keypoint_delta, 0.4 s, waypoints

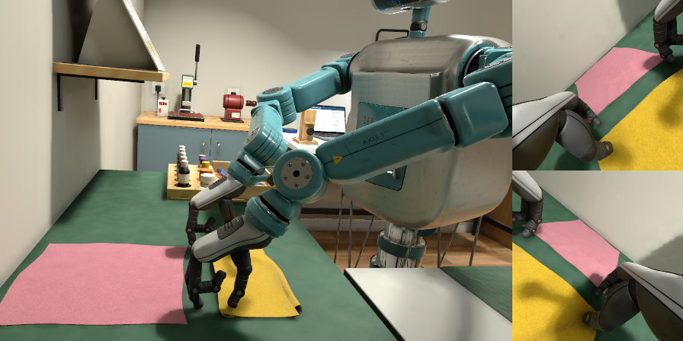R -63 316 702, 4 99 -10, -98 2 -18, 20, tips 15 22 124, 15 71 125, 7 43 74. L -30 316 511, 1 100 4, 98 -2 18, 21, tips 15 -22 124, 15 -71 125, 6 -44 74. Base. Camera 1131, 2 22 97, 100 -9 0

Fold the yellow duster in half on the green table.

R509501503495501500504501501t500500500i500500500m500500500 L511503503497500499506500501t501500500i500500500m500500500 B500500500
